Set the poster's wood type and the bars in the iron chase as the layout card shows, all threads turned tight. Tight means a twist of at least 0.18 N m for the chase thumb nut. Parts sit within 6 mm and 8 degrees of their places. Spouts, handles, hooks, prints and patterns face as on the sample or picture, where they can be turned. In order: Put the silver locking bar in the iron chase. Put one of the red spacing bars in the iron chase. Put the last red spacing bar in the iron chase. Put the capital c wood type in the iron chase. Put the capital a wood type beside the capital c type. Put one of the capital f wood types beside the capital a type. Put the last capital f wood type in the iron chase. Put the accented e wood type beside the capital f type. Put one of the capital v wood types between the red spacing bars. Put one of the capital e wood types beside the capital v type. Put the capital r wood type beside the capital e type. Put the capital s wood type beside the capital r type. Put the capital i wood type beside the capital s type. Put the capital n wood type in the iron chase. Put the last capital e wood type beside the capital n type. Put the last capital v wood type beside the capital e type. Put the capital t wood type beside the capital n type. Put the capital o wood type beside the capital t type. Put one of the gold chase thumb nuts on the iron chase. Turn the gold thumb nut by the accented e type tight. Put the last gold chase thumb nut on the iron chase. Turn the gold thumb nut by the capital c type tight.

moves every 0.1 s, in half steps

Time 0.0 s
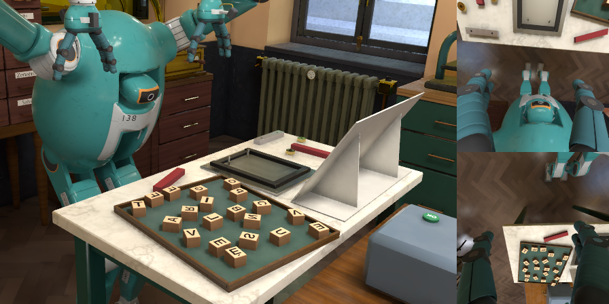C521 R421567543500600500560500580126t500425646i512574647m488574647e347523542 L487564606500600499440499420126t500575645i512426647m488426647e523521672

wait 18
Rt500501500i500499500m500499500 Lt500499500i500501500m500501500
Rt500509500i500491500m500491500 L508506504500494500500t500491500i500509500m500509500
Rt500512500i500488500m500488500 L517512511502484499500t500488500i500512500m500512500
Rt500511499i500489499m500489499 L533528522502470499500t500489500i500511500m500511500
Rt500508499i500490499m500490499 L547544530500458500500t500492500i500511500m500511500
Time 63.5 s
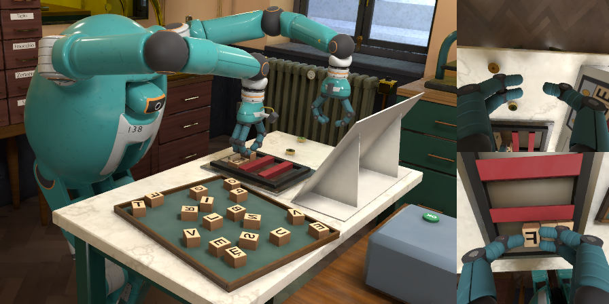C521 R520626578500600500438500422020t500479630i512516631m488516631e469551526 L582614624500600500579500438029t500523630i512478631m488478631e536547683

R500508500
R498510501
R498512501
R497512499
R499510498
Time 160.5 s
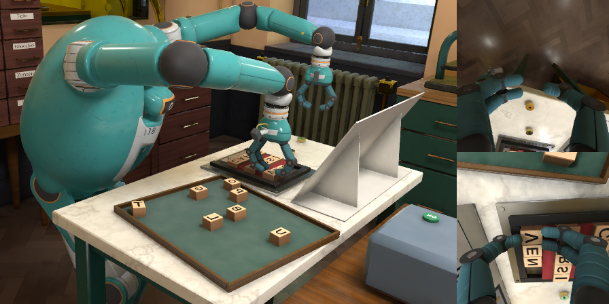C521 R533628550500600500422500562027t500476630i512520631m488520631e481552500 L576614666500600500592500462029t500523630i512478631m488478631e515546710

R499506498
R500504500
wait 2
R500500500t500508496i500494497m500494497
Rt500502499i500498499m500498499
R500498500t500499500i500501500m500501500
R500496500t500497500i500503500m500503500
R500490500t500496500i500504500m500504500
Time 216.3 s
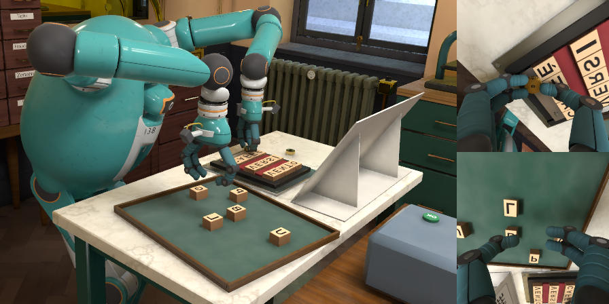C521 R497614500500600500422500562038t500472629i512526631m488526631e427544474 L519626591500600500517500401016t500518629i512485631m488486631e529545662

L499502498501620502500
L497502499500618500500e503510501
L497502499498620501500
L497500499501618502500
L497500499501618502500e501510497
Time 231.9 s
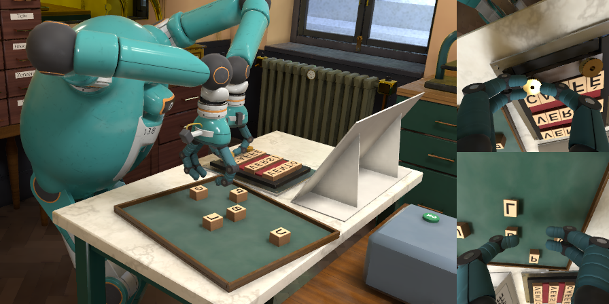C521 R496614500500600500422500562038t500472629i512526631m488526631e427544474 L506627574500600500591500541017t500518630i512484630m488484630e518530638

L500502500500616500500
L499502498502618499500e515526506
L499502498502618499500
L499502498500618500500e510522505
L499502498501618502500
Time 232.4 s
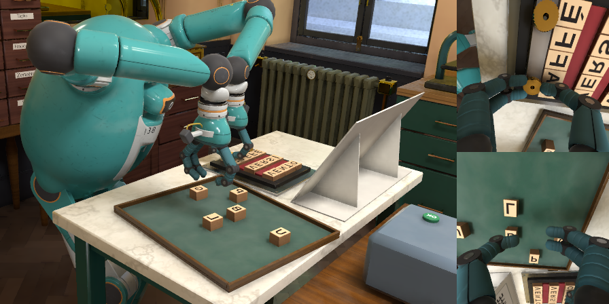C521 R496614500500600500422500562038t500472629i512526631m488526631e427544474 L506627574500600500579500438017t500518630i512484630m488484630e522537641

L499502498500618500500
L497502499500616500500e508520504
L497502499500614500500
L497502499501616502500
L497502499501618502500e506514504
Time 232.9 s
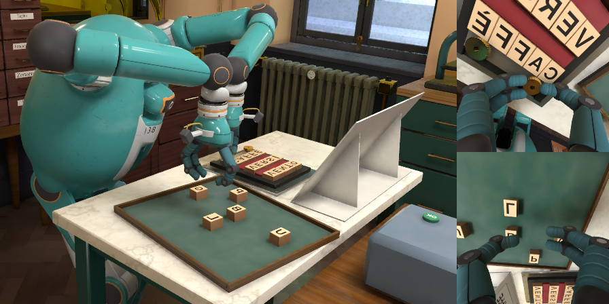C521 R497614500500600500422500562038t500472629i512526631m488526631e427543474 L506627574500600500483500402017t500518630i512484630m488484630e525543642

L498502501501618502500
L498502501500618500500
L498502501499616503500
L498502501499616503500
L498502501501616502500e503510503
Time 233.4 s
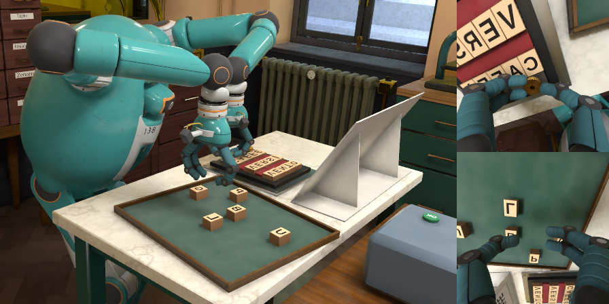C521 R497614500500600500422500562038t500472629i512526631m488526631e427543474 L506627574500600500405500470017t500518630i512484630m488484630e526547644

L498502501501616502500
L498502501501616502500
L499502503501618502500
L499502503501618502500
L499502503501618502500e503510501
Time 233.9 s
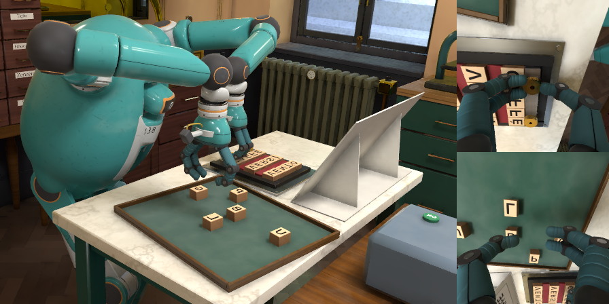C521 R497614500500600500422500562038t500472629i512526631m488526631e427543474 L506627574500600500422500563017t500518630i512484630m488484630e527551645

L499502503501616502500
L501502502503612501500
L501502502503592501500
L499502503500566500500
L499502503500536500500
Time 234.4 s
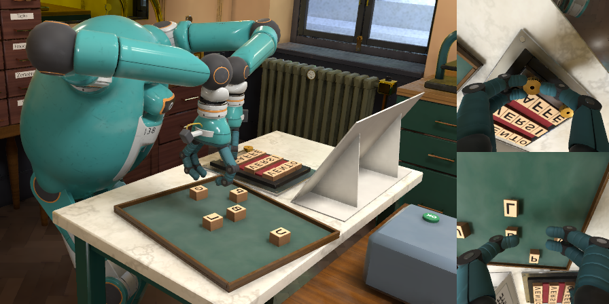C521 R496614500500600500422500562038t500472629i512526631m488526631e427544474 L506627574500600499504501600017t500518630i512484630m488484630e528553645

hold
hold
L497498499t500494497i500506497m500505497e496488495
L497494499502490499500t500498499i500502499m500502499e496486495
L497494497500470500500t500501500i500499500m500499500
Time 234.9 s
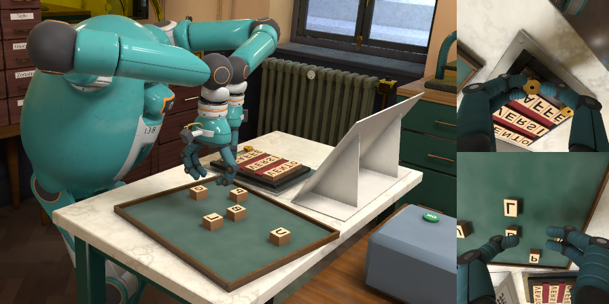C521 R497614500500600500422500562038t500472629i512526631m488526631e427543474 L506626574500600500500500600018t500519630i512484630m488483631e528552645

L497496497500448500500t500502500i500498500m500498500
L499496498500418500500t500503500i500496500m500497500
L500500500500396500500t500504500i500495500m500496500
L500500500499386498500t500504500i500495500m500496500e497486497
L500500500499384498500t500502500m500497500
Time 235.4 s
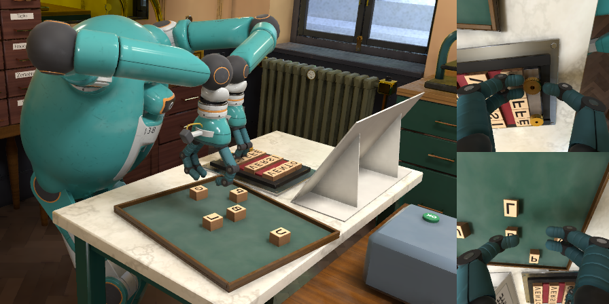C521 R497614500500600500422500562038t500472629i512526631m488526631e427544474 L506626574500600500424500565028t500523630i512479630m488479631e527550644

L500500500499382498500
L500500500499382498500m500499500e497486497
L499500498499382498500
L499500498500382500500e495482498
L502498499498382501500
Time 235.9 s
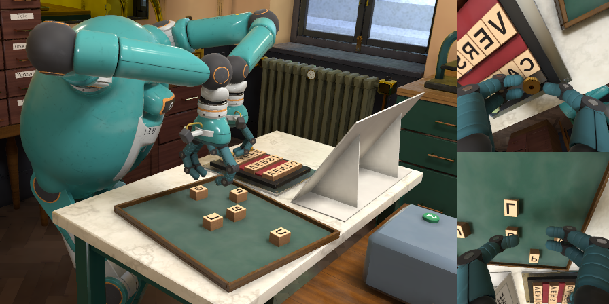C521 R497614500500600500422500562038t500472629i512526631m488526631e427544474 L506626574500600500407500462029t500524630i512478630m488478631e526547643

L500500500499382498500
L500504500499382498500
L502500499499382498500e494482494
L502498499500384500500
L500498500500382500500
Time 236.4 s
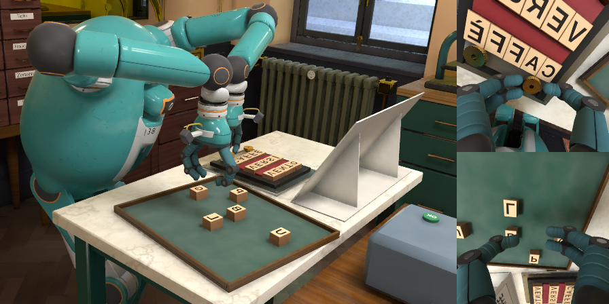C521 R496614500500600500422500562038t500472629i512526631m488526631e427544474 L506626574500600500491500400029t500524630i512478630m488478631e525543642

L500498500499380498500e490474495
Re502502499 L500502500499382498500
L500500500499384498500
L501502502500382500500
L502498499497382499500e489474493
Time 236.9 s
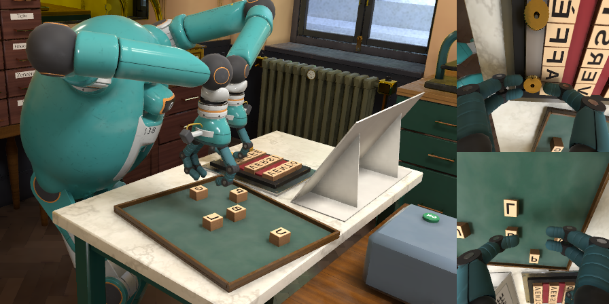C521 R497614500500600500422500562038t500472629i512526631m488526631e427544474 L506626574500600500585500447029t500524630i512478630m488478631e522537641

L501500502499382498500
L500498500500384500500
L500500500500382500500e484472491
L500500500500382500500
L498500501499386498500
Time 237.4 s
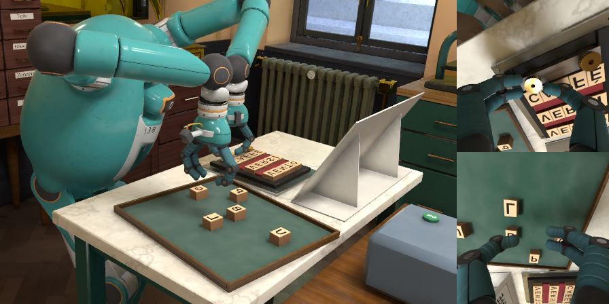C521 R496614500500600500422500562038t500472629i512526631m488526631e427544474 L506626574500600500586500551029t500524630i512478630m488478631e518530638

L500500500499406498500
L500500500498432501500
L501500502498464501500
L500500500500490500500
hold
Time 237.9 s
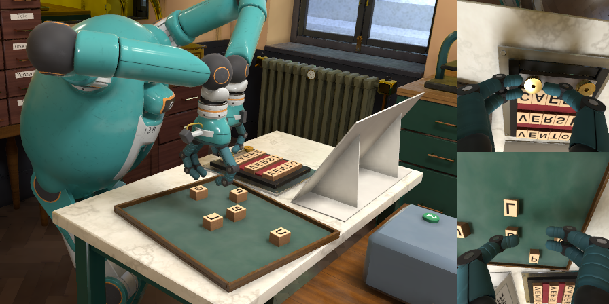C521 R497614500500600500422500562038t500472629i512526631m488526631e427544474 L506626574500600500558500582029t500524630i512478630m488478631e515526636

L500500500
Lt500495500i500504501m500504500
Lt500489500i500511501m500511500
L498502501500504500500t500497498i500501499m500502499
L498502501500506500500t500496497i500502498m500503498
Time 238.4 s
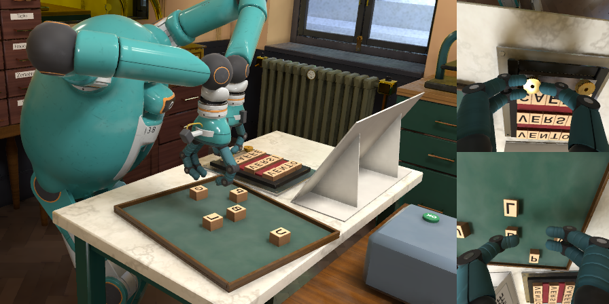C521 R497614500500600500422500562038t500472629i512526631m488526631e427544474 L506626574500600500559500581019t500519629i512483630m488483630e516526636

L497502499500512500500t500494495i500502497m500503497
L499500498500530500500i500504498
L499500498500552500500t500492496i500505498m500506498
L499500498501582502500i500505499
L499500496501606502500e514520510
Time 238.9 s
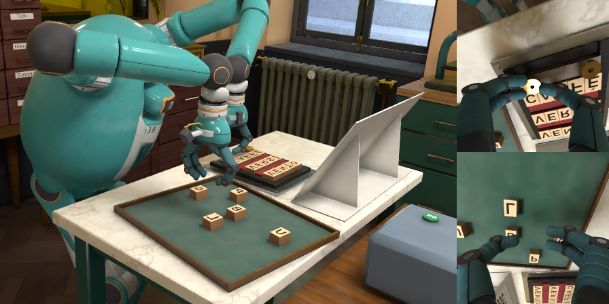C521 R497614500500600500422500562038t500472629i512526631m488526631e427544474 L506626574500600500590500543017t500517629i512484629m488484630e518529638

L497500497501616502500t500491496m500507497
L497500497500616500500
L497502497500618500500
L497502497500618500500
L497502497501618502500
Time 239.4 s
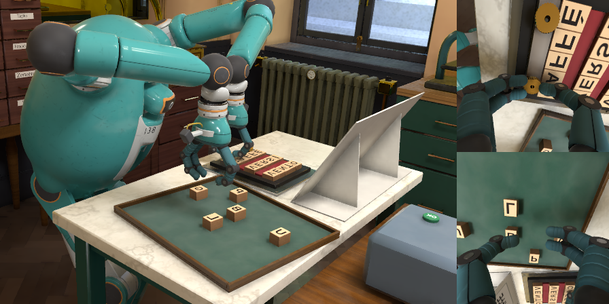C521 R497614500500600500422500562038t500472629i512526631m488526631e427544474 L506626574500600500580500440016t500517629i512485630m488484630e522536640

L497502499501618502500e511524507
L497502499501618502500
L496502499501620502500
L496502499501620502500e508520504
L496502499500618500500
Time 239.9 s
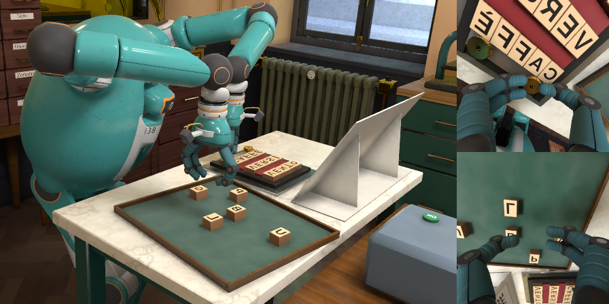C521 R497614500500600500422500562038t500472629i512526631m488526631e427544474 L506626574500600500484500401016t500517629i512484630m488483630e524542642

L496502499500620500500
L496502501501618502500e506516504
L498502501501618502500
L498502501501618502500
L498502501501618502500i500506497
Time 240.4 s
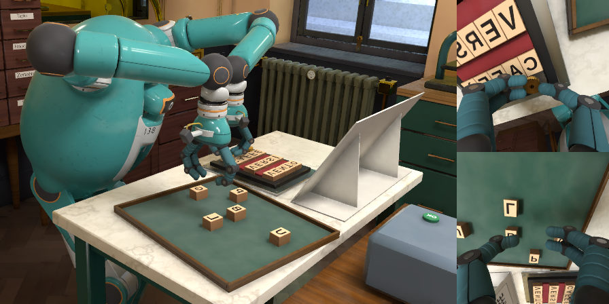C521 R496614500500600500422500562038t500472629i512526631m488526631e427544474 L506626574500600500405500469016t500517629i512484630m488483630e526547643

L498502501501616502500e503512503
L498502501501616502500
L498502501501618502500
L500502500501618502500
L500502500501618502500e503510501
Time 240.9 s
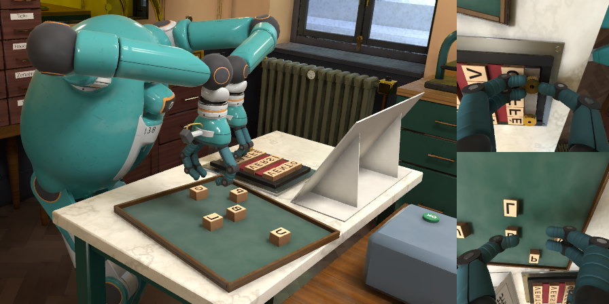C521 R497614500500600500422500562038t500472629i512526631m488526631e427544474 L506626574500600500428500570016t500517629i512484629m488483630e527551644

L499502498501618502500
L499502498500614500500
L499502498500592500500
L499502498501566502500
L497502499501538502500
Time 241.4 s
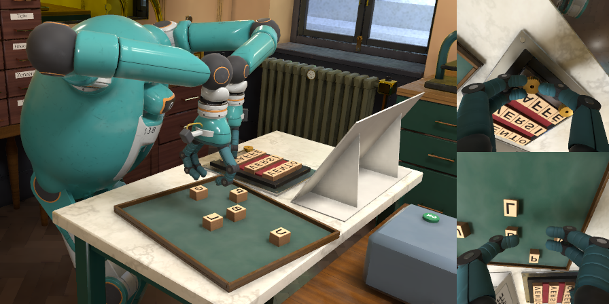C521 R497614500500600500422500562038t500472629i512526631m488526631e427544474 L506626574500600500503500600016t500517629i512484629m488483630e528553645

hold
hold
hold
L500500500500500500500
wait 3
L497500499500496500500t500495498i500504498m500505498
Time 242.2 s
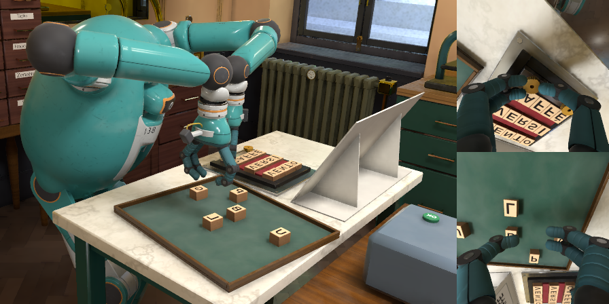C521 R496614500500600500422500562038t500472629i512526631m488526631e427544474 L506626574500600500506500600016t500517629i512484630m488483630e528554645

L497500497500490500500t500499500i500501500m500501500
L497500497500470500500t500501500i500499500m500499500
L497500499500448500500t500503500i500497500m500497500
L497500499499418498500t500504500i500495500m500496500
L499500498499394498500t500505500i500495500m500495500
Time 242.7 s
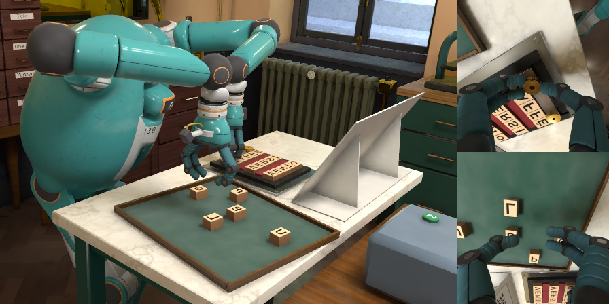C521 R496614500500600500422500562038t500472629i512526631m488526631e427544474 L505626574500600500457500591023t500520629i512481630m488480630e528553645

L500500500499386498500t500504500i500496501e496486495
L500500500500384500500
L500500500500382500500
L502500499499380498500e497486497
L499500498499384498500i500499500
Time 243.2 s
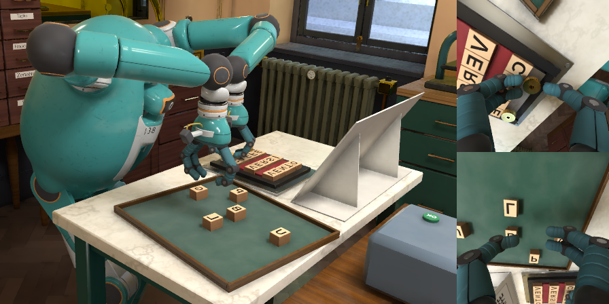C521 R497614500500600500422500562038t500472629i512526631m488526631e427544474 L506626574500600500400500504029t500524629i512478630m488478630e527550644

L499500498499382498500
L500500500500382500500e495482498
L500500500500382500500
L502500499499382498500
L500502500499382498500
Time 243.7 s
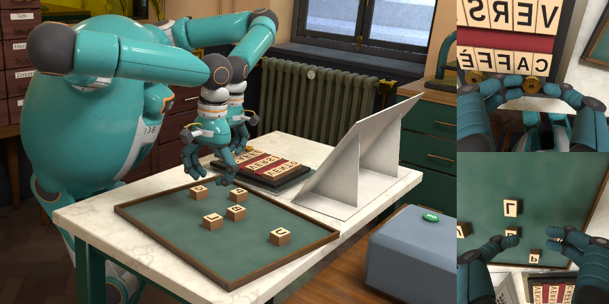C521 R496614500500600500422500562038t500472629i512526631m488526631e427544474 L506626574500600500451500413030t500524629i512477630m488477630e526546643

L500500500499382498500
L502498499499384498500e494482496
L502498499499382498500
L500500500500382500500
L500500500500382500500e490474495
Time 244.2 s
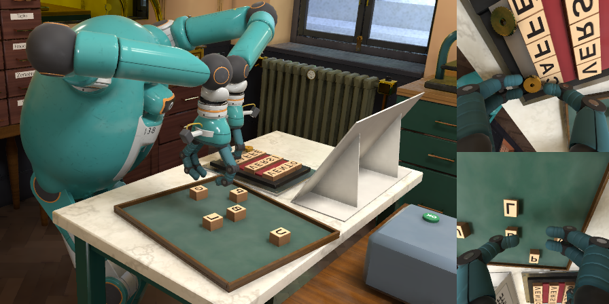C521 R496614500500600500422500562038t500472629i512526631m488526631e427544474 L506626574500600500555500416030t500524629i512477630m488477630e524542642

L501502502499382498500
L500498500499382498500
L501502502500382500500
L502498499499382498500
L500500500499382498500
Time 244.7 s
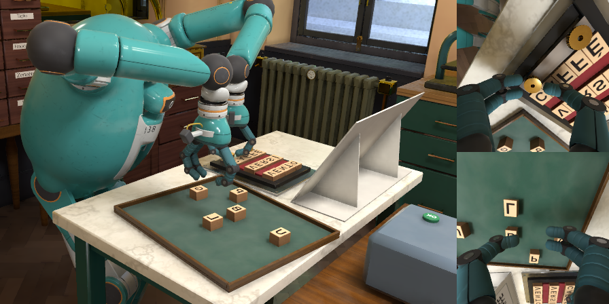C521 R497614500500600500422500562038t500472629i512526631m488526631e427543474 L506626574500600500599500511030t500524629i512477630m488477630e521535640

Re498500501 L498500501499382498500e484472491
L501500502500388500500
L501498502500408500500
L500496500499432498500
L498502501500462500500
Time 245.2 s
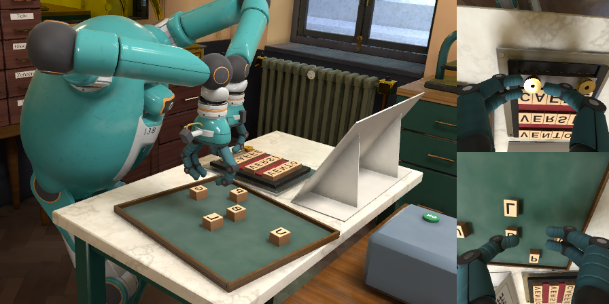C521 R496614500500600500422500562038t500472629i512526631m488526631e427543474 L506626574501600500559500581030t500524629i512477630m488477630e518529638

hold
hold
hold
L500500500500502500500t500495500i500504500m500504500
L500502500500504500500t500489500i500511500m500511500
L500502500500508500500t500498499i500502499m500501499
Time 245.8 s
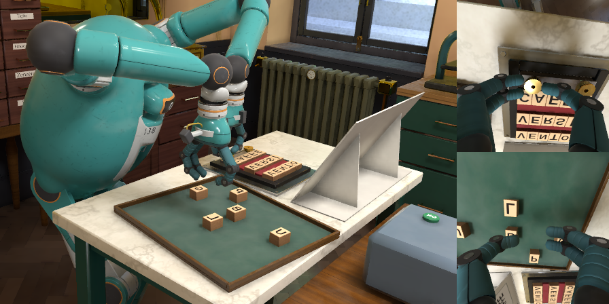C521 R496614500500600500422500562038t500472629i512526631m488526631e427543474 L506626574500600500558500582021t500519630i512481631m488481630e518529638

L500500500500512500500t500497497i500502498m500502498
L499500498500530500500t500495496i500502497m500503497
L499500498500552500500t500494497i500504498
L499500498498582501500t500495499i500503500m500503500
L499500498500606500500t500494498i500503500m500504499e511518509
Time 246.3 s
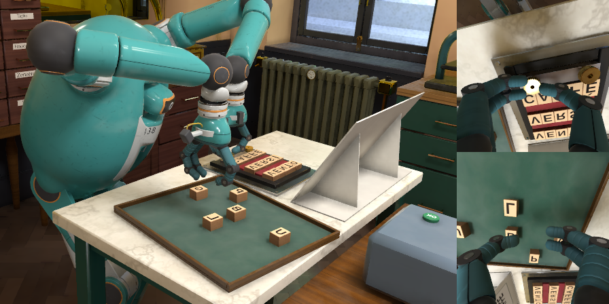C521 R497614500500600500422500562038t500472629i512526631m488526631e427543474 L506626574500600500585500553017t500517628i512485628m488483629e520532640

L499500496501616502500m500505499
L497502497501618502500t500493497i500505499m500506498
L497502497500620500500t500492496i500505498m500507497
L497502497500620500500e508518504
Re499506498 L497502497501620502500
